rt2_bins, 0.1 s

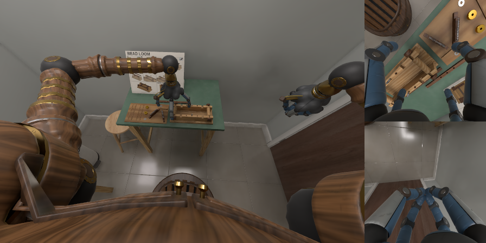R 557 -510 218, 27 -15 -95, 72 -62 31, 5, tips 0 -13 178, 11 0 179, 0 12 178, -12 0 178. L 605 125 110, -1 0 -100, -7 100 0, 179, tips 0 99 179, 101 0 179, 0 -100 179, -101 0 179. Base. Camera 104 6 733, 52 6 -85, 12 -99 0

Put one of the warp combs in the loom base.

0 128 128 128 128 128 128 255 128 128 128 128 128 128 128 128 128 128 128 128 127 135 129 126 123 130 40 128 127 128 124 128 128 128 132 128 132 128 128 128 128 128
